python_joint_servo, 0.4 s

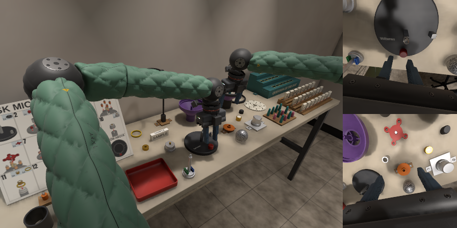R joints 111 49 -104 103 -80 86 -132, 790 -253 141, 7 1 -100, 9 -100 0, 83. L joints 110 19 -108 104 117 -75 86, 652 -98 70, -20 -4 -98, 16 -99 0, 33. Torso joints 463. Camera 104 273 587, 80 -28 -54, -32 -95 4
right.servo_j([1.933, 0.851, -1.816, 1.800, -1.393, 1.498, -2.308])
right.gripper.move(0.083)
left.servo_j([1.916, 0.332, -1.880, 1.822, 2.048, -1.311, 1.507])
left.gripper.move(0.033)
torso.move(0.463)

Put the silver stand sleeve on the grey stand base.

right.servo_j([1.849, 0.805, -1.831, 1.827, -1.551, 1.317, -2.390])
right.gripper.move(0.049)
left.servo_j([2.023, 0.528, -1.882, 2.007, 2.024, -1.351, 1.511])
